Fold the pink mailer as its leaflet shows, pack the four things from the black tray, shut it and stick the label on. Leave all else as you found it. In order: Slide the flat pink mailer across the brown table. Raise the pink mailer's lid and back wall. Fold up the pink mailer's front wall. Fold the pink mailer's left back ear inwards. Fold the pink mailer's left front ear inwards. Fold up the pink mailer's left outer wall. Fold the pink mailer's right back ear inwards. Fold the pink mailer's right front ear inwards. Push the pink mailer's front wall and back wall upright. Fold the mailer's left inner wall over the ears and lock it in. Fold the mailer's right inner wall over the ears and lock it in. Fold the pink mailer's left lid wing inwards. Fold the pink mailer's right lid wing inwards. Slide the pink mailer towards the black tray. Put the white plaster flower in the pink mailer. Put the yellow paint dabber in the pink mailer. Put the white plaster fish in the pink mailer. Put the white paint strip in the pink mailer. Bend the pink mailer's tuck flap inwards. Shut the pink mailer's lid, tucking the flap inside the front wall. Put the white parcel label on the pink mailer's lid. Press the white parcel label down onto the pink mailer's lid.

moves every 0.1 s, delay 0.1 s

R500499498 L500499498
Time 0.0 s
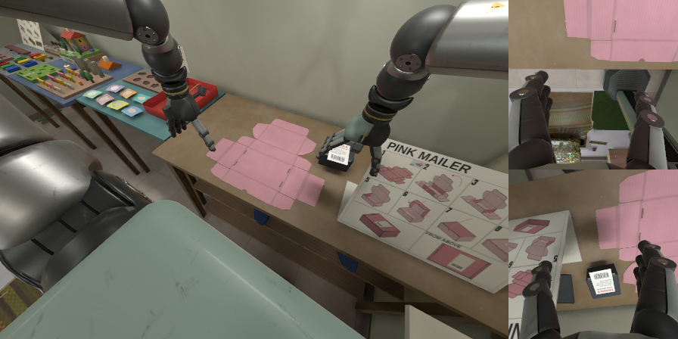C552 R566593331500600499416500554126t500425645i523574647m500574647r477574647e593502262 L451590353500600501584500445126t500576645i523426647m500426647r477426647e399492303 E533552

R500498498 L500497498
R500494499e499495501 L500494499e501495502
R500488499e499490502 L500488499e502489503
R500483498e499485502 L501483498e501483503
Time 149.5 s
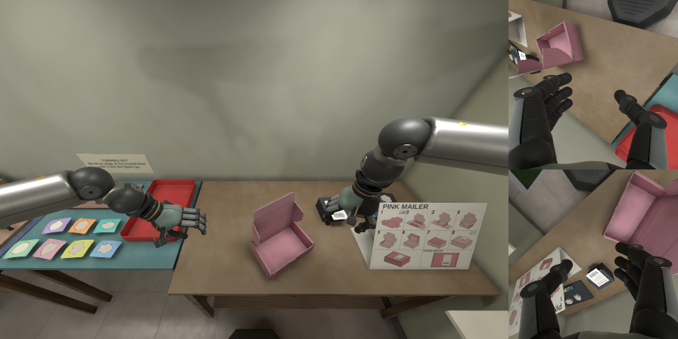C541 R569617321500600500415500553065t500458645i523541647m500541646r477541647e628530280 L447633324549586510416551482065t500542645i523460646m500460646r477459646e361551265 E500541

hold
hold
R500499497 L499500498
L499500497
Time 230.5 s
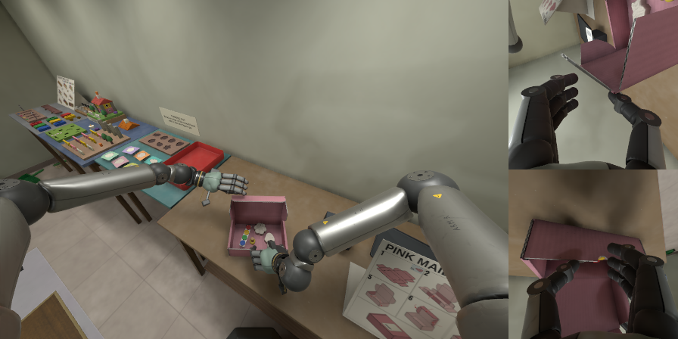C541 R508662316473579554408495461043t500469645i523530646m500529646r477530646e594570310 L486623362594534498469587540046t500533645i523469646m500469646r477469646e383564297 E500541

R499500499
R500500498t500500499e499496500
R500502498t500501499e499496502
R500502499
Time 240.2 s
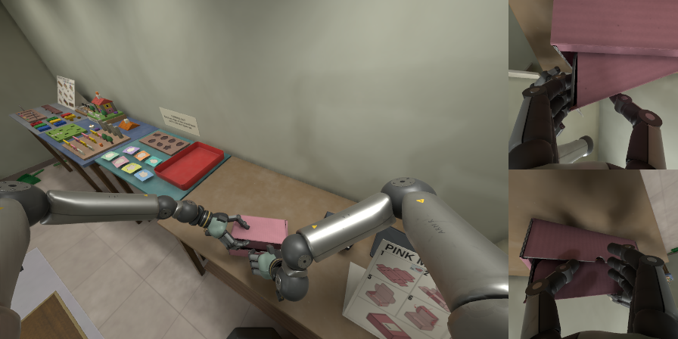C541 R507662313476579556406496465043t500469644i523530646m500530646r477530647e588576312 L490654330583555492513494599047t500534645i523470646m500470647r477469646e384565297 E500541

Lt500498501
Rt500494503 Lm500500499
Li500505499
Lt500498500i500502499m500496500r500498500
R499505496t500494502 L503501499t500502500i500497499m500492500r500494500
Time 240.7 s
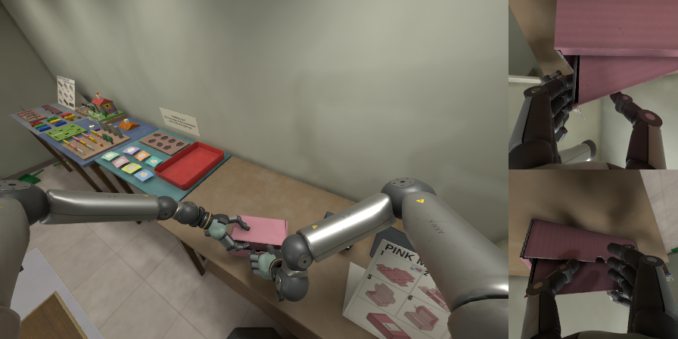C541 R507662313476579556406496465043t500469645i523530646m500530646r477530647e588576312 L490654330583556493513493599047t500535645i523471647m500471646r477469646e383565297 E500541

L502501498t500507500i500492500m500490501r500491501
R499504496 L502501497t500510500i500488500m500490500r500490500
R499503496 L502501497t500510500i500489500
R499501496498502501500 L502501497t500509500i500493500
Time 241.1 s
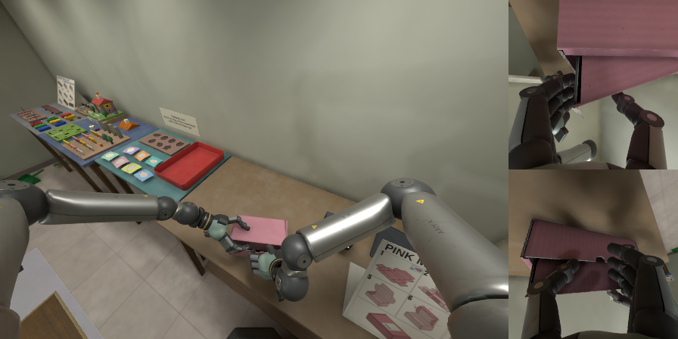C541 R507662313476579556406495466042t500469645i523530646m500530646r477530647e588577312 L490654329583556492514493599061t500539645i523465646m500461647r477461647e383564297 E500541

R499498496498503501500 Lt500507500
R499495493498503501500t500494501e486506504 L501500498
R497490490499502502500e473496508 L501500497
R495486485t500497500e445467521 L500501497
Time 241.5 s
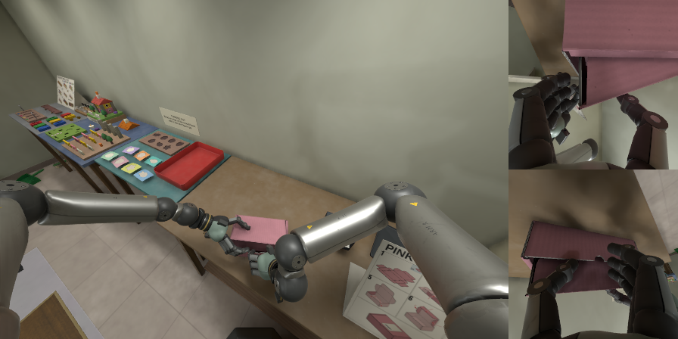C541 R507660310477580555405494469046t500465647i523530646m500530646r477530647e581579313 L490654327583556492514494599071t500546645i523458646m500458646r477457646e382564295 E500541

R496486483t500500499e421441523 L500502496
R500490489501501499500t500503499e437451513 L499505496
Rt500504499e473479503 L500508496t500499499
L502509497
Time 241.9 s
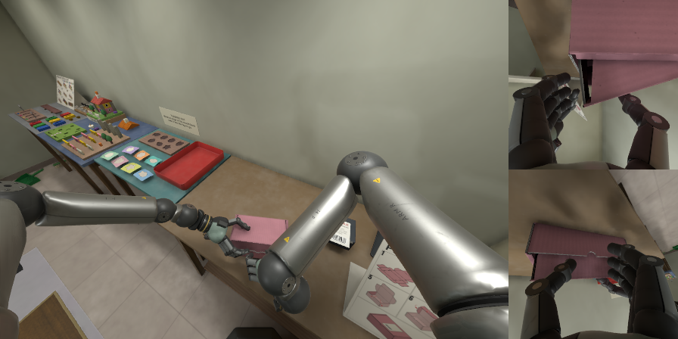C541 R506655306476580555405493469047t500465646i523530646m500530646r477530647e559562319 L490655326583556492514494599073t500549645i523458646m500458646r477457646e383565295 E500541

L502509496t500497500
L501508497t500497500e500509498
L500508497t500496500e500512497
L500508497
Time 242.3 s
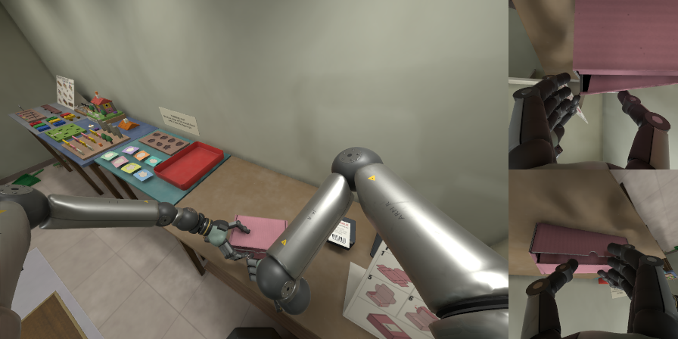C541 R506655306477580555405493470044t500467645i523530646m500530646r477530647e556561319 L490659325582556492514494599072t500548644i523458646m500458646r477457646e382567295 E500541

L501508498t500495500
L501506498t500496501
Lt500496501
L501502498t500496501
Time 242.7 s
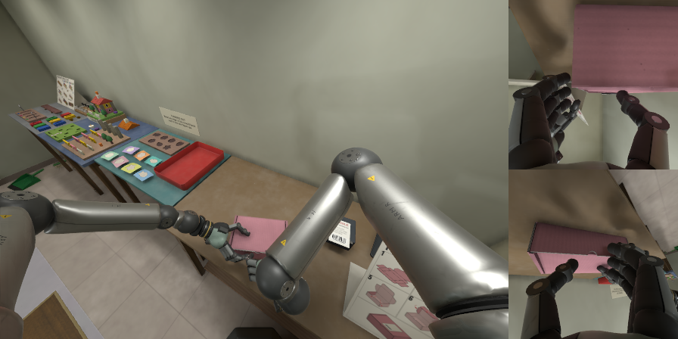C541 R506655306477580555405494470044t500467645i523530646m500530646r477530647e556561319 L490662325583556492514494599070t500546644i523458646m500458646r477457646e383570295 E500541

hold
Lt500496500
hold
Lt500496500
hold
R501500497 Lt500496500
hold
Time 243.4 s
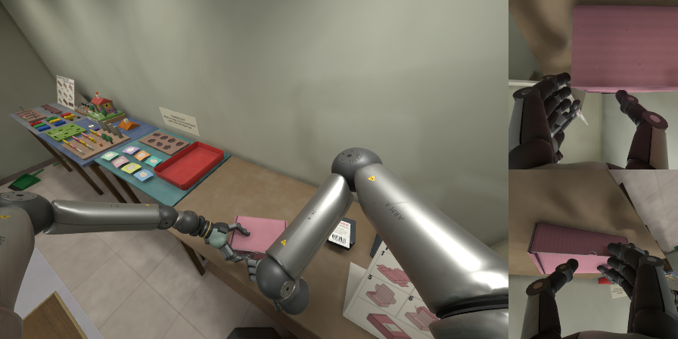C541 R506655306477580555405494470044t500467645i523530646m500530646r477530647e556561319 L490662325583556493513493599069t500545645i523458646m500458646r477457646e383570294 E500541

R501499498 Lt500495500
hold
R504496501e508492501 L501499497
R515487507e528478501 L500490498
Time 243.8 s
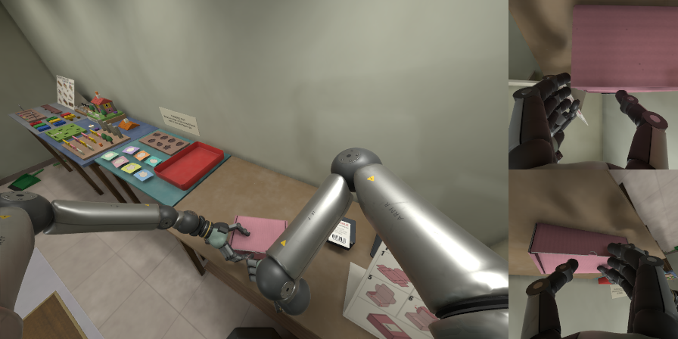C541 R506655306477580555405494469044t500467645i523530646m500530646r477530647e556561319 L490662325583556493513493599069t500544645i523458646m500458646r477457646e383570294 E500541

R525481513 L497480499499500501500
R531484518 L494472501499499502500t500501500
R534490521499500500500 L490471501499499503500t500503500
R536492524e599491461 L483475504498497508500
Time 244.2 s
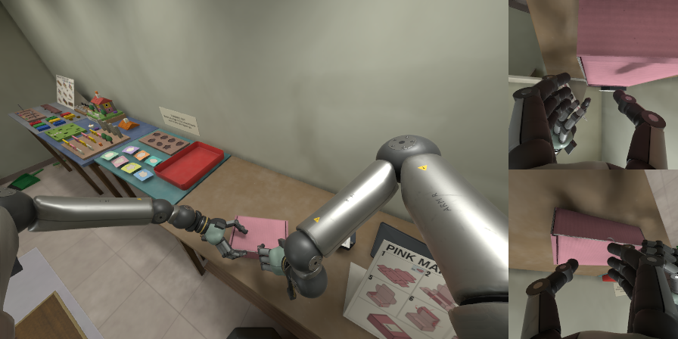C541 R517649313477580555405494470044t500467645i523530646m500530646r477530647e578552317 L487653325582557493513495599066t500541645i523458646m500458646r477457646e380566292 E500541

R537491526e588492452 L475481507496493514500
R527492520501499501500e561495461 L469487510494490520500
R512496509e528499479 L465491512493489524500t500501500
Re506500495 L462494513493489526500
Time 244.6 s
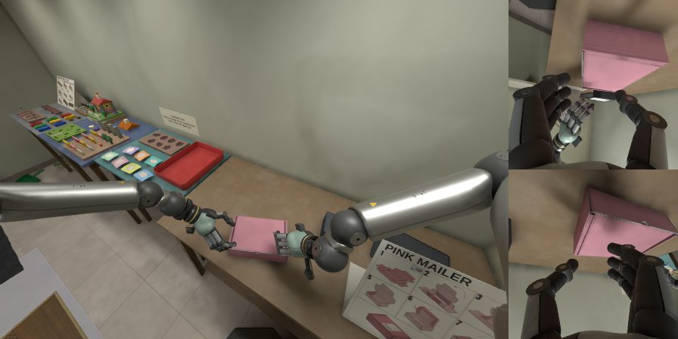C541 R530646323477580556405493470044t500467645i523530646m500530646r477530647e612549301 L475646329567574497501503600068t500543645i523458646m500458646r477457646e375555289 E500541

L461496514493488527500
L463496514493488527500
L465495513493488526500
L465495513492488526500e533476524
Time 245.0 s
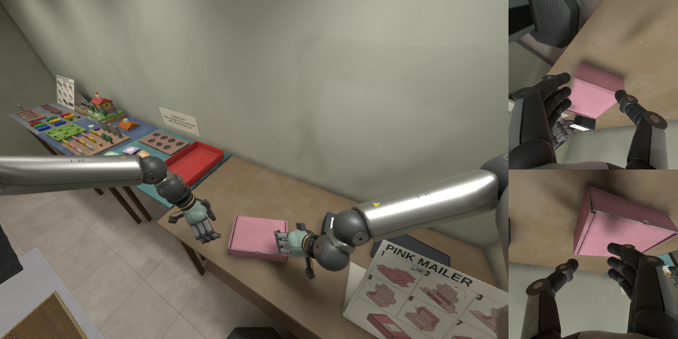C541 R530647323477580555405493470044t500467645i523530646m500530646r477530647e614549299 L458644335534594497480511597068t500543645i523458646m500458646r477457646e380543293 E500541

L465496513492488526500e539479526
L474496511495491521500e530490520
L489498504498496510500
L497500499
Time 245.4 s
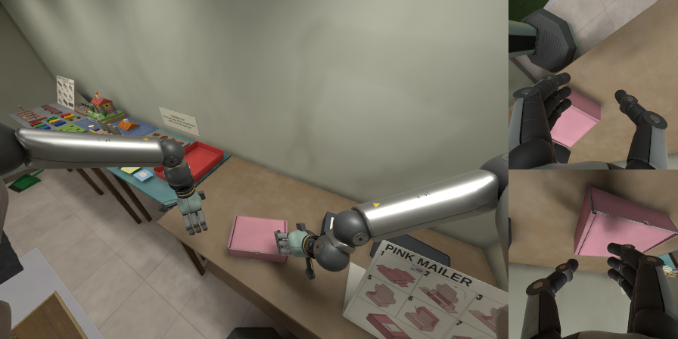C541 R530647323476580555405493470044t500467645i523530646m500530646r477530647e613549299 L444643339504599491462510592068t500543645i523458646m500458646r477457646e392535302 E500541

hold
hold
hold
hold
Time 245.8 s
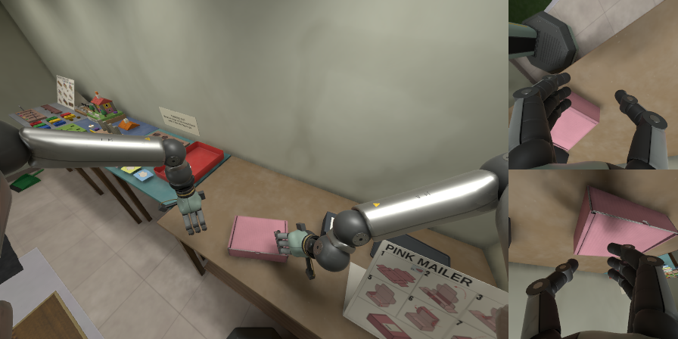C541 R530646323477580555405493469044t500467645i523530646m500530646r477530647e614549299 L444643339504599491462510592068t500543645i523458646m500458646r477457646e393535303 E500541

R500500500 L501501499
R499500500
hold
hold
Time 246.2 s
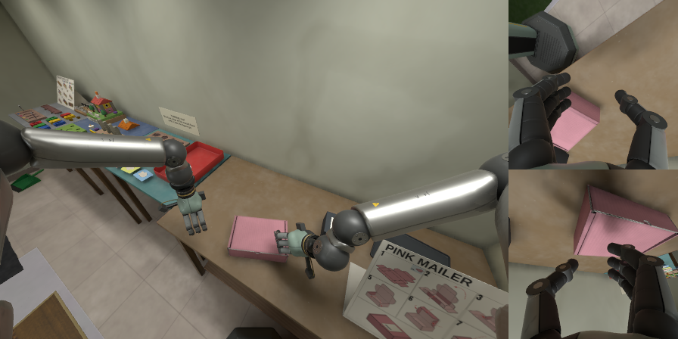C541 R530647323477580555405493470044t500467645i523530646m500530646r477530647e614549299 L444643339504599490462510592068t500543645i523458646m500458646r477457646e393535303 E500541

hold
B499502496
B498507485
B497514470
B496521456
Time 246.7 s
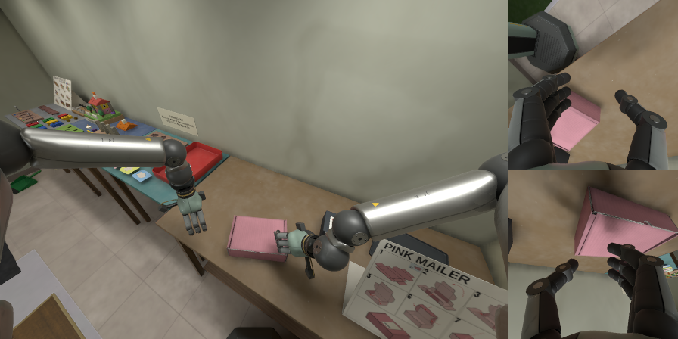C541 R529647323476580555405493470044t500467645i523530646m500530646r477530647e613549297 L444643339504599490462510592068t500543645i523458646m500458646r477457646e393535304 E500541

B495527445
B494531437
B494533430
B494533429
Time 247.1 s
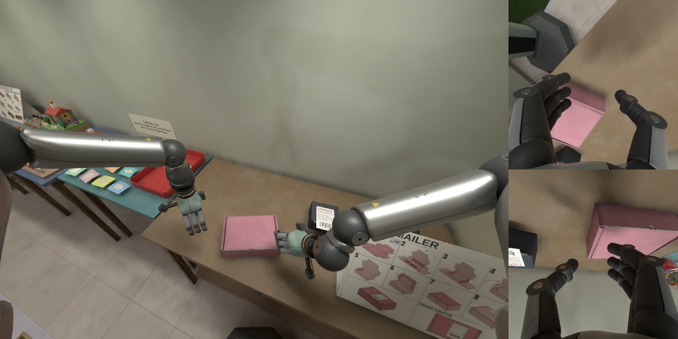C541 R529647323476580555405493469044t500467645i523530646m500530646r477530647e614549296 L444643339504599491462510592068t500543645i523458646m500458646r477457646e394535305 E500541

B495533431
B495531435
B495527444
B496522453
